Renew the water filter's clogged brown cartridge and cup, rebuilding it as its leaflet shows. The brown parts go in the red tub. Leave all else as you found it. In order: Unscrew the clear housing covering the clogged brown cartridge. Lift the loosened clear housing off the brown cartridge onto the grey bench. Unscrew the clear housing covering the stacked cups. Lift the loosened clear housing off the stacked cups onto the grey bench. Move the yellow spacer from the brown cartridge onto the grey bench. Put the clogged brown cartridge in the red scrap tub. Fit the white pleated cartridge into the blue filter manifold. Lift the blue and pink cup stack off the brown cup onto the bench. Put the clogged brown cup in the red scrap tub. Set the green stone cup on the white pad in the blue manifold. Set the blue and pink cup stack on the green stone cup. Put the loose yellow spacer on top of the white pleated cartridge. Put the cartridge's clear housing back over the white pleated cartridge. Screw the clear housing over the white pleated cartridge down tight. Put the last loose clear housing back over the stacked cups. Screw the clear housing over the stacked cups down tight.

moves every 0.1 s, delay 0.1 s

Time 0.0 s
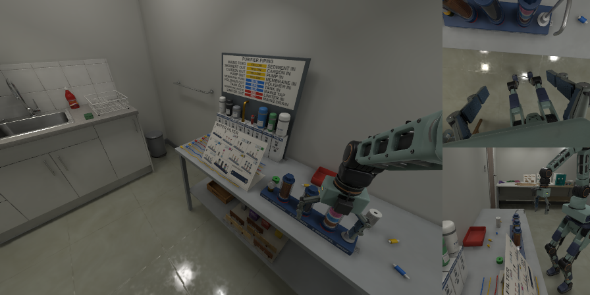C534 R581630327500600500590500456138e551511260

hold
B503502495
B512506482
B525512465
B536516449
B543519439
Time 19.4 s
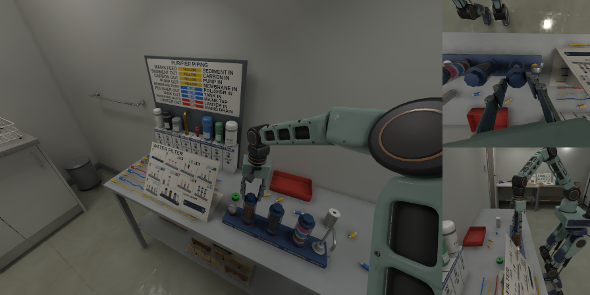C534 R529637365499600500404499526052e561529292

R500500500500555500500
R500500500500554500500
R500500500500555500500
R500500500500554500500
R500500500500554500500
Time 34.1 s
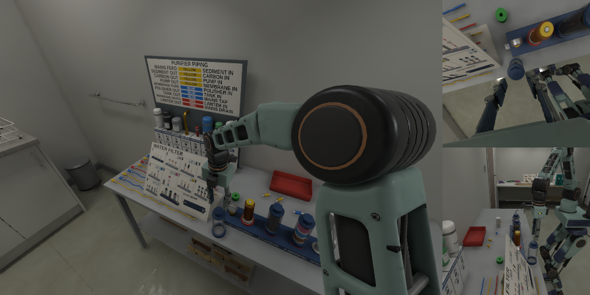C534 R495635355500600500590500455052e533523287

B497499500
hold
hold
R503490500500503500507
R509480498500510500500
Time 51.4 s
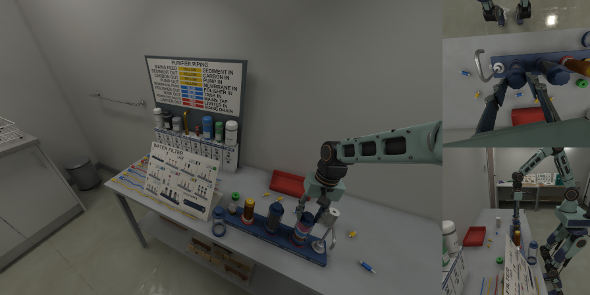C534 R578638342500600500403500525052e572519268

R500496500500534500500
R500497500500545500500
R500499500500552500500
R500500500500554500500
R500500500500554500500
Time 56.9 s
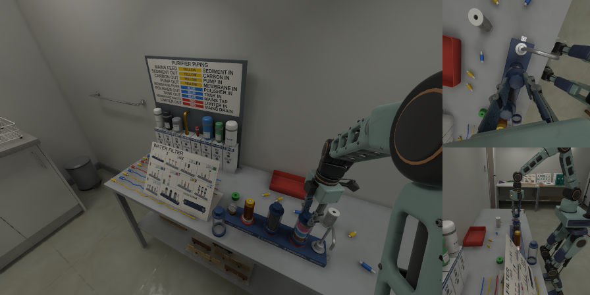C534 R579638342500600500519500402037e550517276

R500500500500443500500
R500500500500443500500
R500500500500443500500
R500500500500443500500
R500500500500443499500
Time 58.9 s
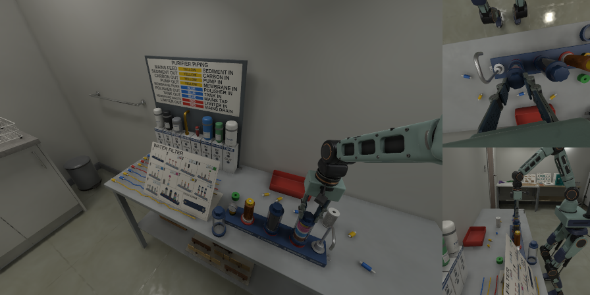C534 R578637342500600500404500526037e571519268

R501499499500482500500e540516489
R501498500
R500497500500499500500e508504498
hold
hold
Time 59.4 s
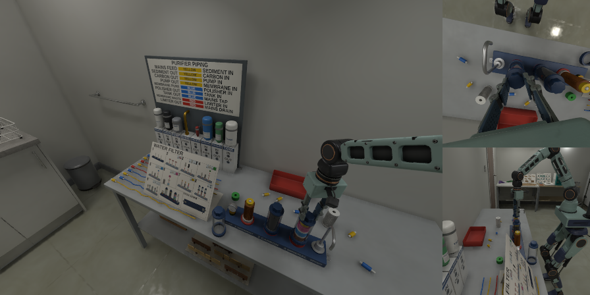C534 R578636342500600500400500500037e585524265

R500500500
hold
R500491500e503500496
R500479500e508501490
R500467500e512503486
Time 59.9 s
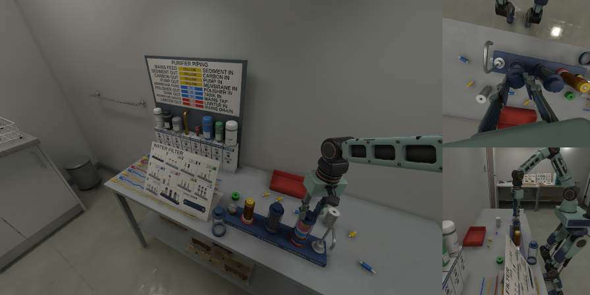C534 R578633342500600500400500500037e586524264

R500460500e515505485
R500457500e518508487
R500455500e520511491
R500455500e516511495
R500456500e508506498
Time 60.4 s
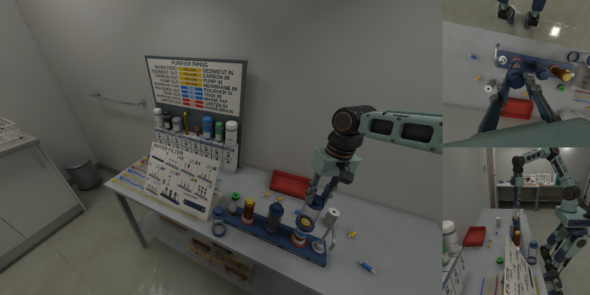C534 R578611342501600501400501500037e594527256

R498456500499502500500e504504500
R495457499499506500500e497497501
R484465496500519500500e482485497
R469478492500537500500
R460490489500547500500
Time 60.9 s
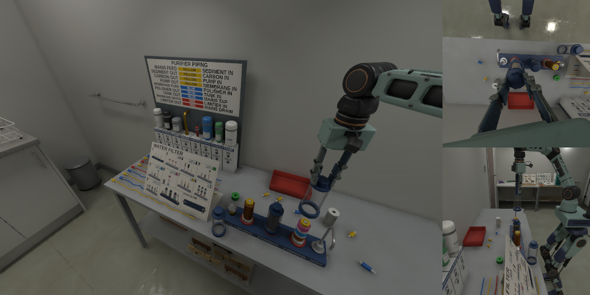C534 R573589340500600500402500521037e592526255

R458497489500550500500
R458499489500551501500
R458500489500552501500
R462504490500552500500
R468511492500552500500
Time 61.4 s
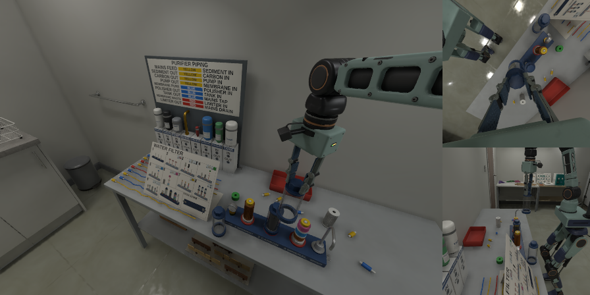C534 R551588334500600500462500592037e566512248

R480522495500551501500e463494496
R491533497500552501500e481498502
R498539499500551500500e500501507
R499541501501551500500e511503511
R500542501501551500500e512503513
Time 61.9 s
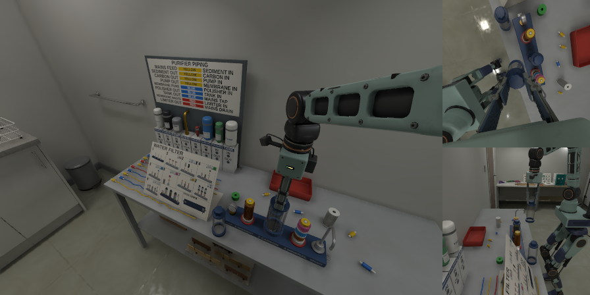C534 R543604332500600499555500583037e551509248

R501543501501552500500
R500543501501552500500
R500543500501552500500
R500542500501552500500
R500542500501551501500
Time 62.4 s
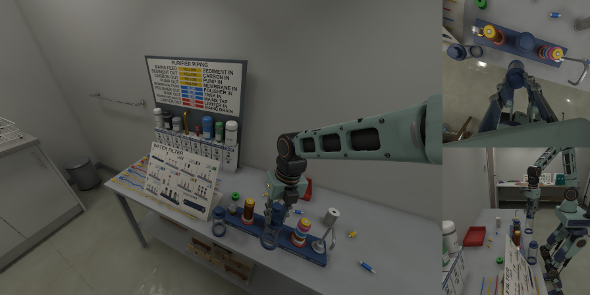C534 R543628332501600500600499501037e558512258

R500541500500538501500
R500539500500518500500
R500529500
R500517500501501500500
R500507499
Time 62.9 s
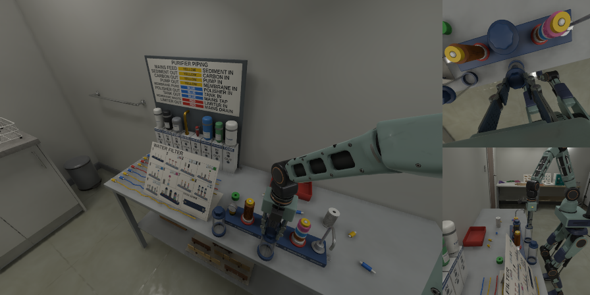C534 R543648332500600500590500457037e562517271

hold
hold
R500500500
hold
hold
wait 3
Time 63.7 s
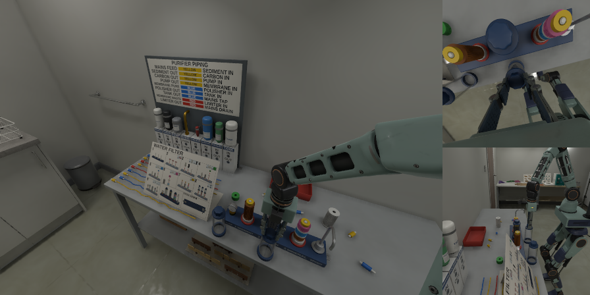C534 R543649332500600500590500457037e562517272

hold
hold
R500500500500500500515
hold
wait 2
R500499500
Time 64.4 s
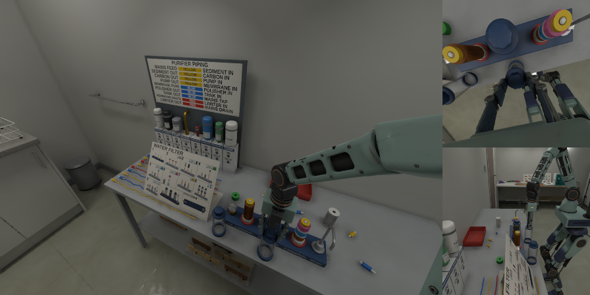C534 R543649332500600500590500457052e562517272

R500491500
R500480500
R498467503
R495457510499500500503
R490463524
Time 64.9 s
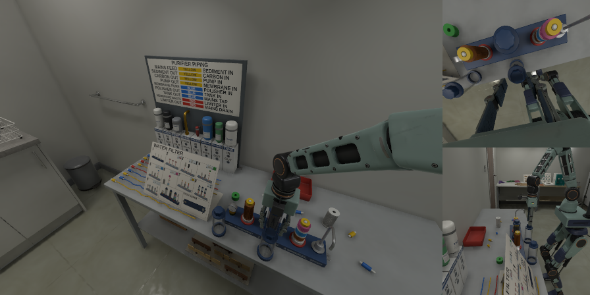C534 R543638333500600500590500457052e559514266

R484475538
R481489547
R479497549
R480507547
R482515543
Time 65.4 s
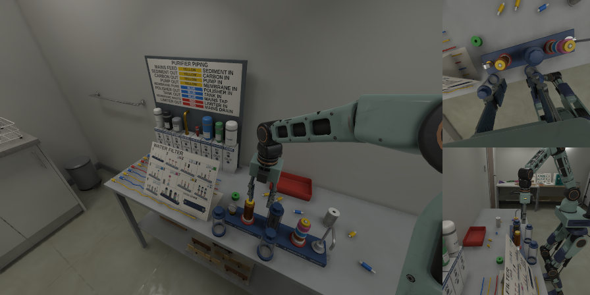C534 R534628355500600499590499457055e560520278

R488520529e501521530
R495521513e502513516
R499515503502500500500e502505506
R499507501
hold
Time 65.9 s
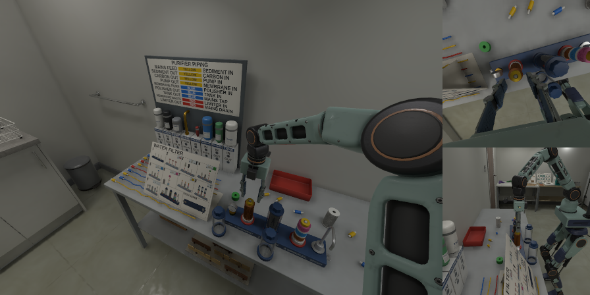C534 R529637365500600499590499457055e561530293

R500501500
hold
hold
hold
R499508500
R499516500
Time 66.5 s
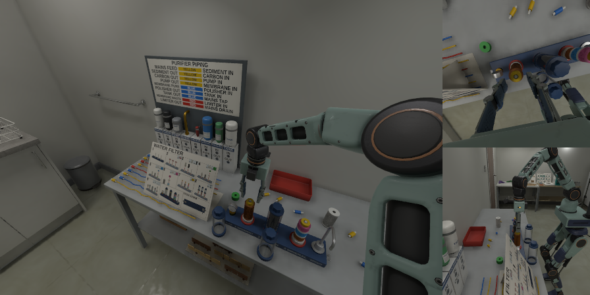C534 R529638365500600500590500457055e561529293

R499519500
R500516500
R500509500
hold
hold
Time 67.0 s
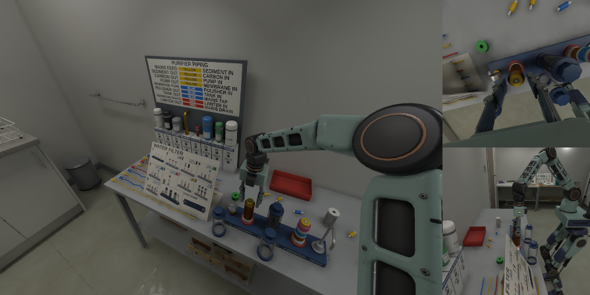C534 R529646365500600500590500457055e561532296

R501499500500500501461
hold
R500500500
hold
hold
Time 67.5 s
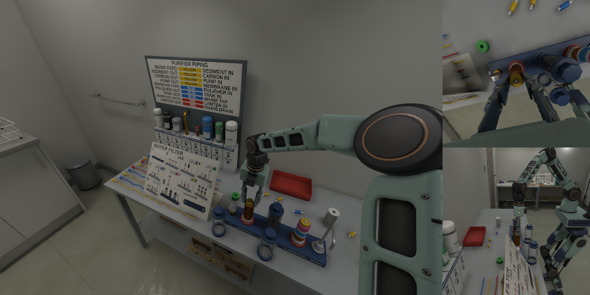C534 R529645366499600500590501457032e561532296

hold
R500498500
R500489499
R498479496
R492479483
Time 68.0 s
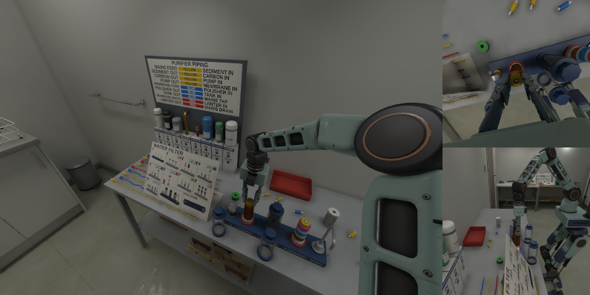C534 R529644365499600500590500457031e561531295

R486486469
R482499461
R481512460e493488483
R485528469e496498497
R491540481e498508513
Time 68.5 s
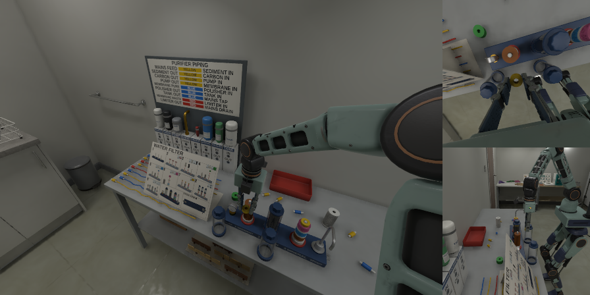C534 R521640349500600500590500457031e557522284

R496549491e499516524
R499551498e498520528
R500552500e496523530
R500549501e494523528
R500544500e493522524
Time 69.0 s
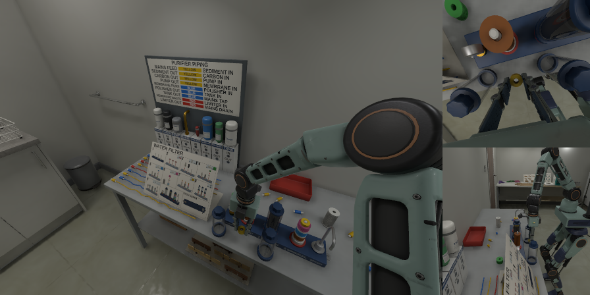C534 R519665344499600499590500457031e555531296

R500536500e492519519
R500524500e494513512
R500513500e496507507
R500505500e498502503
Re499501501
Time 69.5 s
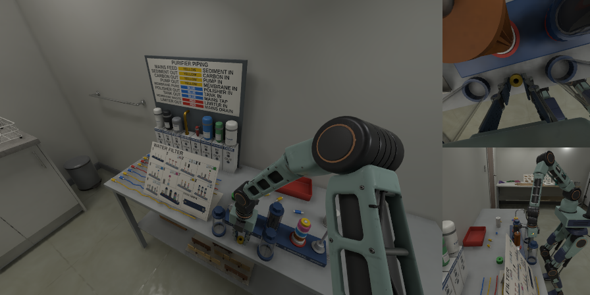C534 R519682344499600500590500456031e552540306

hold
hold
R500500500
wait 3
R500500500500500500515
hold
hold
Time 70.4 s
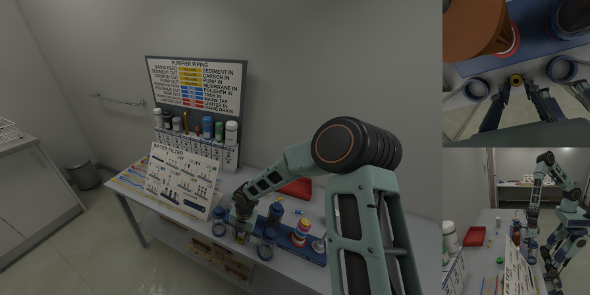C534 R519682344499600500590501456033e552540306

hold
hold
R500491500
R500478500
R500464500
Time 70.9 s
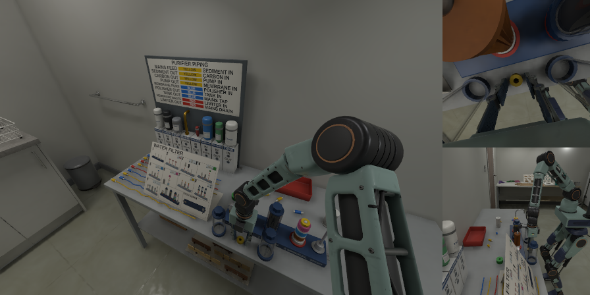C534 R519681344499600500590500457046e552539305

R501454500500500499518
R502449503502502499500
R503448507504505498500
R506453517508512495500e489477471
R510460527513520491500e479482478
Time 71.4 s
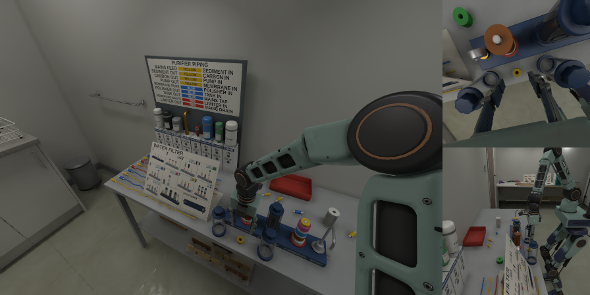C534 R520656346501600504588501453064e553525290

R513466533515525487500
R513471535515525486500
R511478529512521487500
R509485520509515490500
R505492511505508494500
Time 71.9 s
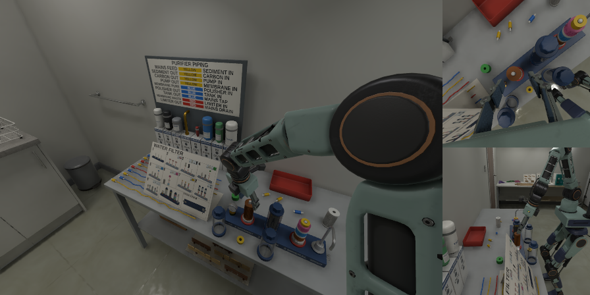C534 R526639362528594522563500422064e540521284

R502497505502503497500
hold
hold
hold
hold
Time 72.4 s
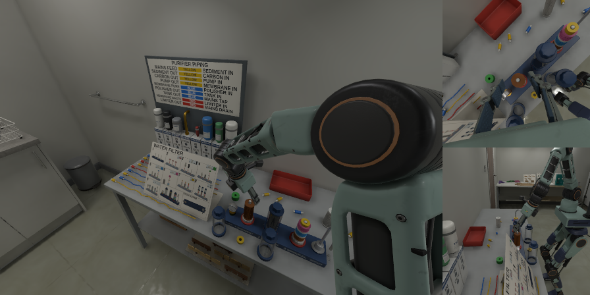C534 R528637365535591524557500418064e537522286

hold
R500510500
R501521500
R501530500
R500533500
R500530500
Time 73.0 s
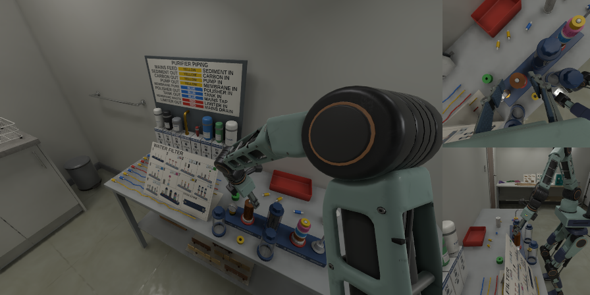C534 R528645365535591524557500418064e536524289

R499522500501500500463
R500511499
hold
hold
hold
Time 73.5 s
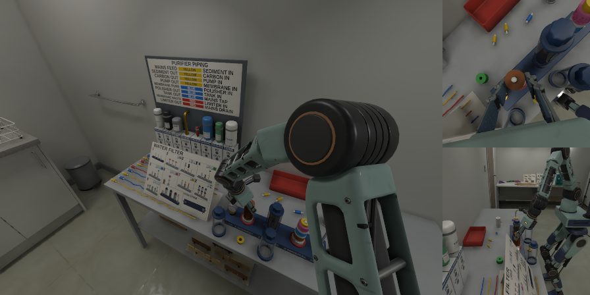C534 R528655364535590524557500417043e534528294

hold
R500498501
R500488500
R500477500
R500466500e510488484
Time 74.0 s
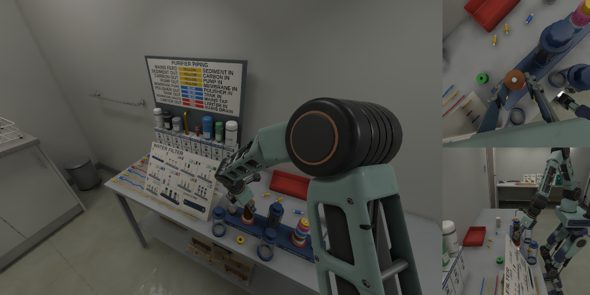C534 R528653364535591524556500417042e534527293

R500460500e510486481
R500457500
R500457500
R501457500499500500500
R503458502499499500500
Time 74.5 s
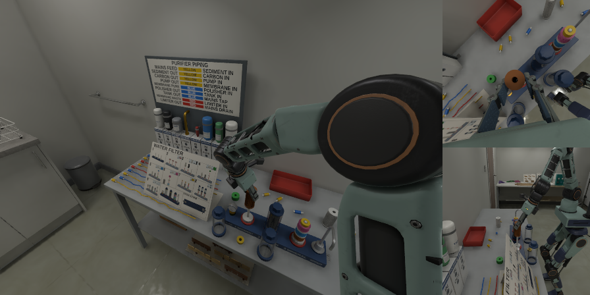C534 R528631365535591525557501418042e538520283

R512464508500494500500
R522473515500489500500
R531491522500485500500
R537509526500481500500
R539519527501480499500
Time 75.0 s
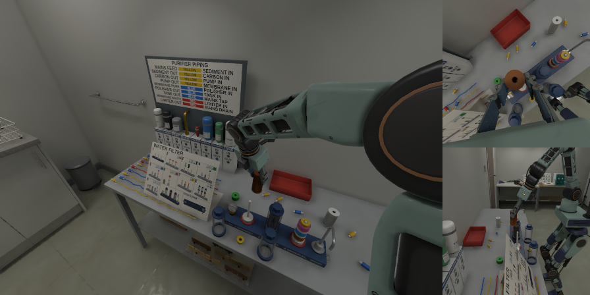C534 R536615371530591529568500427042e543516276

R539520527501480499500
R538520527501479500500
R539521527500479500500
R540521527500480500500e539519516
R539521527501480500500e544523516
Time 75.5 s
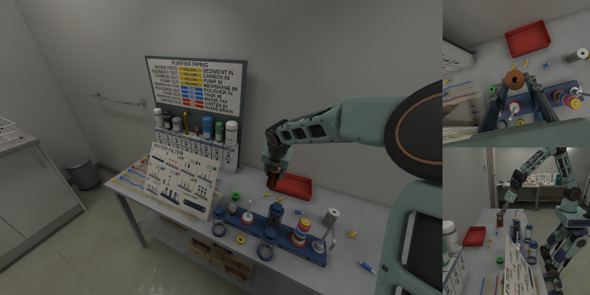C534 R557626385517591538591500458042e557521282

R539521526501480500500
R538521526501480500500
R537521526501480500500
R534521524501482500500
R524520516501488499500
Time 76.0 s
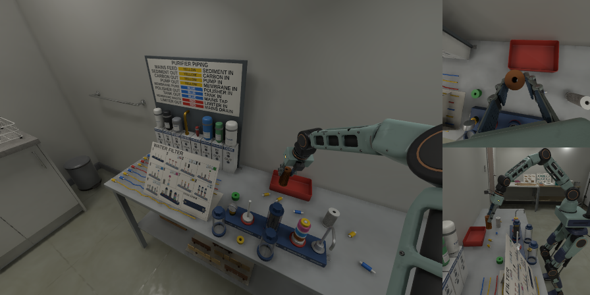C534 R578637400501591542600501495042e581537291

R512519508501493499500
R503511503
hold
hold
hold
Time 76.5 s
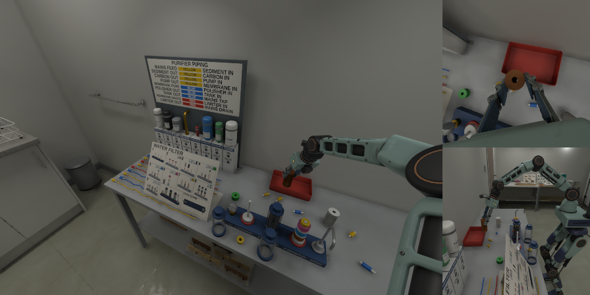C534 R585645405496590543600500508042e589547294

R498502510
R496504522
R493509534
R493514539
R494526532
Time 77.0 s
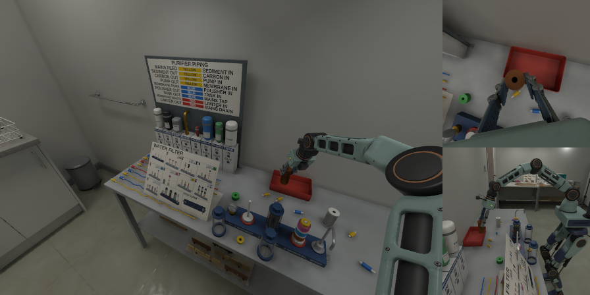C534 R584647413496591542600501508042e587554301

R497537520
R499537510
R500530503e503518506
R500520499
R500511499
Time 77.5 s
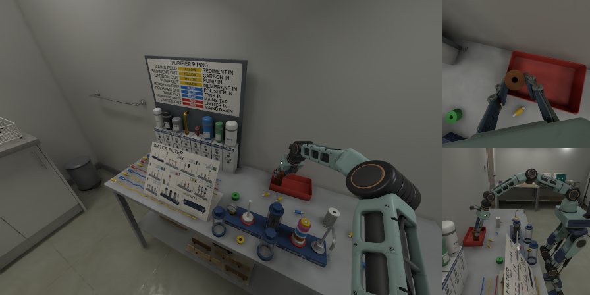C534 R582664424497591542600500508042e584570311

hold
R500501500
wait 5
R500501500
hold
hold
R500501500499500500515
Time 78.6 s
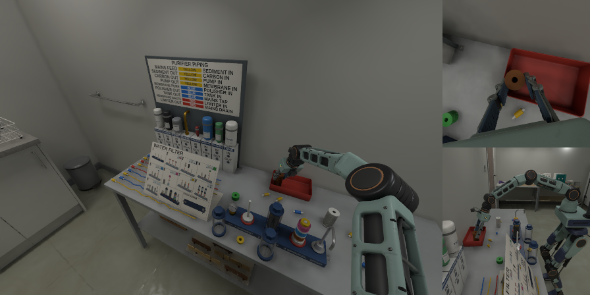C534 R582666424496590543600500508042e584571312

hold
hold
hold
R500494500
R500483500
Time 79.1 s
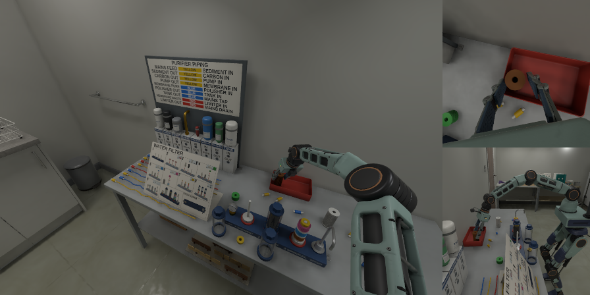C534 R582667423496591542600500508057e584572312

R501469500
R500457500
R505456493499502500507
R514465481496505500500
R523478469493508500500
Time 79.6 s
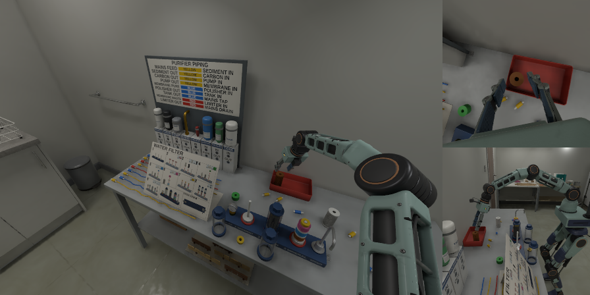C534 R584648421498591541600500505063e584562308

R528490462492509500500
R530499458491510501500e512485482
R531501458490511501500e512489483
R531501458490511501500
R530501457491510502500
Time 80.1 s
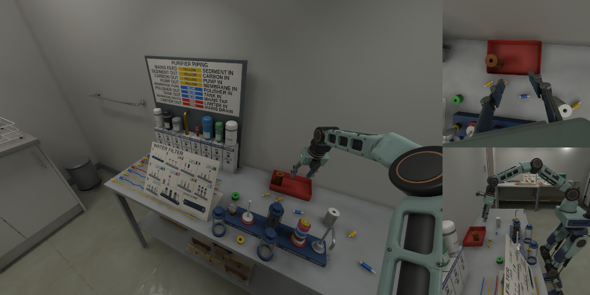C534 R599644400503596527599500487064e588551299

R531501456491510502500
R531500458490511502500
R530500458490511502500
R530501457491510503500
R529505459492510503500
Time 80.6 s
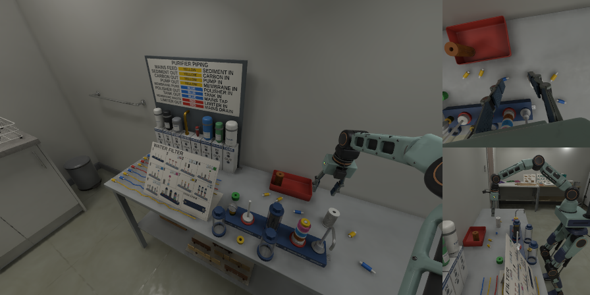C534 R616644376503599510595500467064e593546290

R525514465492509503500
R517521476494506502500
R508521489497503501500e510511499
R502516496e507509501
R501509500
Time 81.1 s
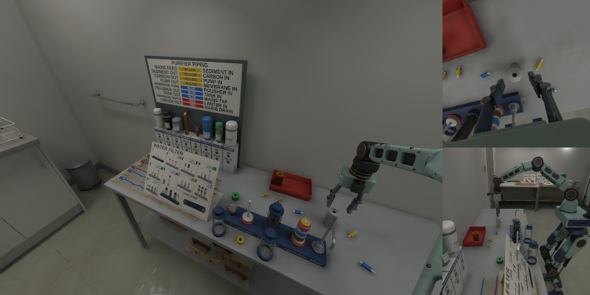C534 R625652363499600500590501457064e599549286

hold
R500501500
hold
hold
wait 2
R498507502
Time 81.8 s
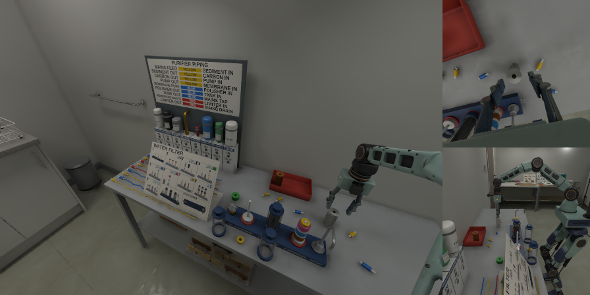C534 R625654363500600500590500457064e599550286

R496515503
R496524503
R499527501
R500524500
R500516500
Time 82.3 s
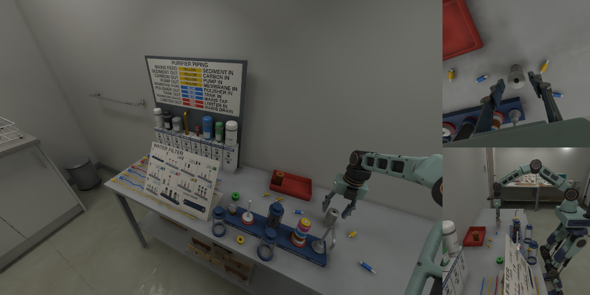C534 R624663364500600500590500457064e600554289

R499509500
hold
hold
R500499500500500500463
hold
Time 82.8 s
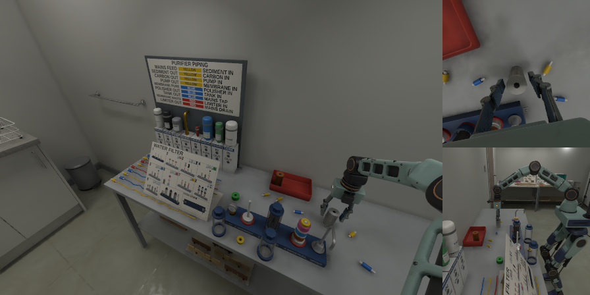C534 R624668364500600500590500457064e601556290

hold
hold
hold
hold
R500498500
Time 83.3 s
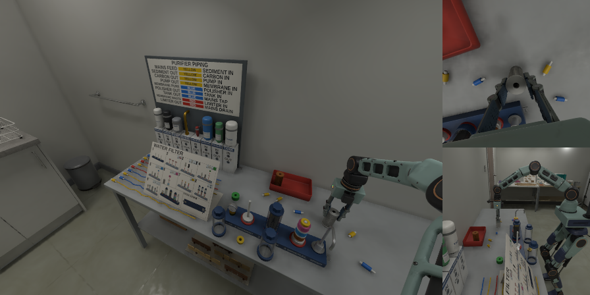C534 R624668364500600500590500457042e601556290

R500489500
R500477500
R500465500
R500459500
R500457500
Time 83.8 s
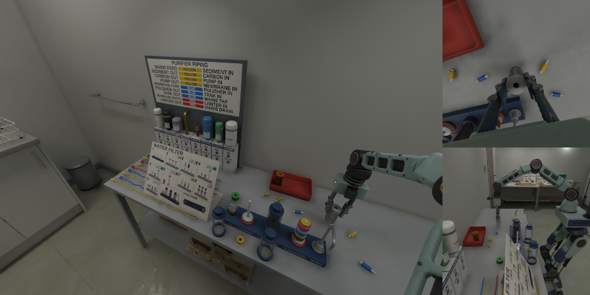C534 R624658364500600500590500457042e599551288

R500456500e495485491
R500456500e495487492
R499457500e493488494
R494457501
R487457502
